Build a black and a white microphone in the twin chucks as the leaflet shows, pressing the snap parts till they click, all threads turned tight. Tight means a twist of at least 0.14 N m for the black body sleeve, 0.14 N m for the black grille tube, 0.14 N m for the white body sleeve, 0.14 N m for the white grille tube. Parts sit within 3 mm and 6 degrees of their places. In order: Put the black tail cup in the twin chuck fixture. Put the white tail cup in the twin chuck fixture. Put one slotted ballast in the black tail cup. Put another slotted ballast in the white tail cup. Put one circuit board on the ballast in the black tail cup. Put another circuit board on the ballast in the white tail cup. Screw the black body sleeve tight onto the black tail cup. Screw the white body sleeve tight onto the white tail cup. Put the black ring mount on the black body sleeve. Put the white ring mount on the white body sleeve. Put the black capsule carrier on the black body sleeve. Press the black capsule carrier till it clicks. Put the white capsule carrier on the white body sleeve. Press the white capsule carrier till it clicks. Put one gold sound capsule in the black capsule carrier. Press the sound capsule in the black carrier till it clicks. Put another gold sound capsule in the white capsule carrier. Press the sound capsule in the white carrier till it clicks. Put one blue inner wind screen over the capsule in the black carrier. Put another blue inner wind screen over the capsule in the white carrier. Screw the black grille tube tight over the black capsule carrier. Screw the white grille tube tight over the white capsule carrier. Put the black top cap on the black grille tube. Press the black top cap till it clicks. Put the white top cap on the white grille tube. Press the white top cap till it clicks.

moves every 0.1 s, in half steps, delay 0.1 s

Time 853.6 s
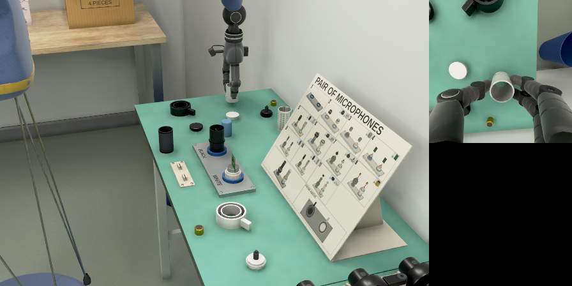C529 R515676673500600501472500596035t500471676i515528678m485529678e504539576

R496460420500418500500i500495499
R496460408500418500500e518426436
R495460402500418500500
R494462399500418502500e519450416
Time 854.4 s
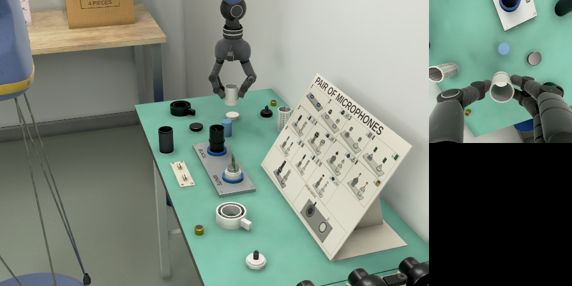C529 R514662631501600501400501503035t500471676i515528678m485528678e510511542

R494474395500418502500
R494476395498418500500
R494480395498418500500
R494482395500420502500e488456429
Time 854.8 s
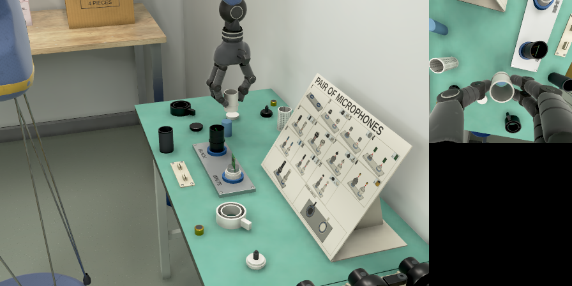C529 R513657607501600500418501443035t500471676i515528678m485528678e508498525

R497486394500418502500e486456428
R497488394500418500500e484462430
R494490395500418500500e485474424
R496494398500420500500e490496407
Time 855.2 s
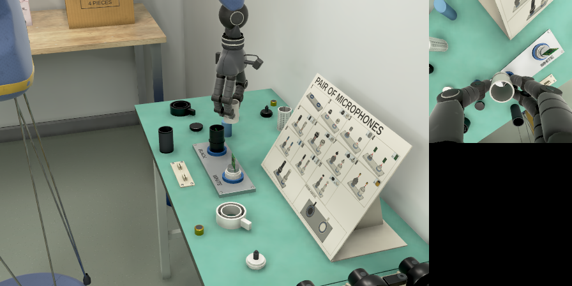C529 R512655584500600501466501406035t500471676i515528678m485528678e504489508

R497498402500424500500e495520393
R497504404498424500500e494532387
R497506412498424500500e491538393
R498510422498422500500e490538407
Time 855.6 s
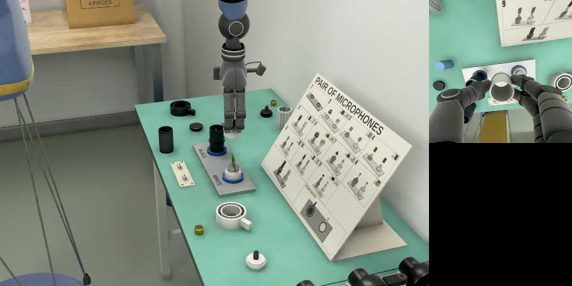C529 R512656563500600501523501403035t500471676i515528678m485528678e502494484

R498512435500418500500e489536423
R498514455500418498500e493554426
R499516473500420498500e497582424
R499510486498444500500e500568445
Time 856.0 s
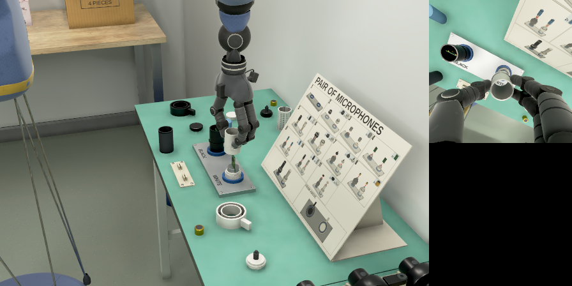C529 R512659552500600501576501435034t500471676i515528678m485528678e500505467

R499502494498476500500
hold
hold
hold
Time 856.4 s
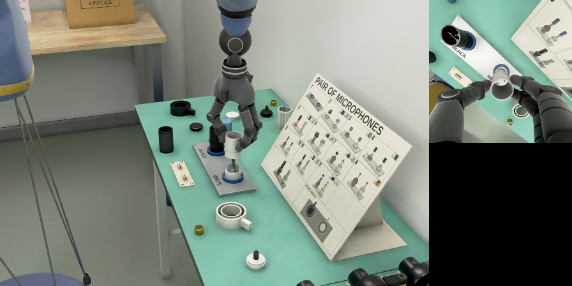C529 R512660551500600500582500443034t500471676i515528678m485528678e500509465

hold
R498502500499502496500e502514498
R498508502497500493500e505526495
R496520501e506546487
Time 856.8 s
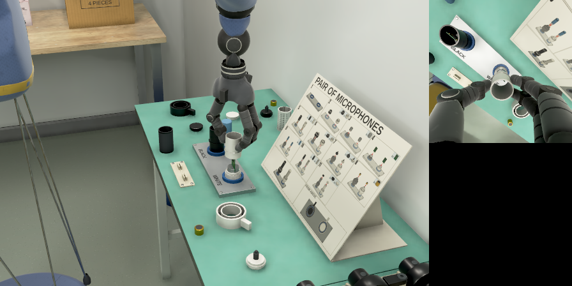C529 R512661551502600499582498443034t500471676i515528678m485528678e500511465

R497532504e507560483
R496536499e505566483
R498530500e502562480
R498518500e499548482
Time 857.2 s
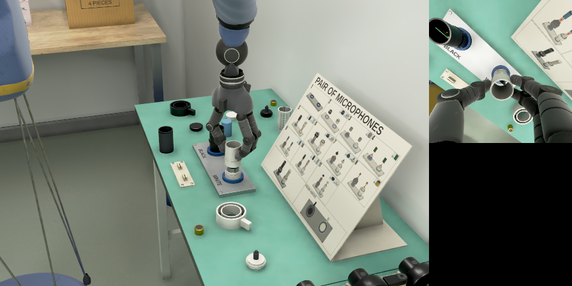C529 R512669551502600499582497443034t500471676i515528678m485528678e501524462

R498508502e498532487
R496502501e498520489
hold
hold
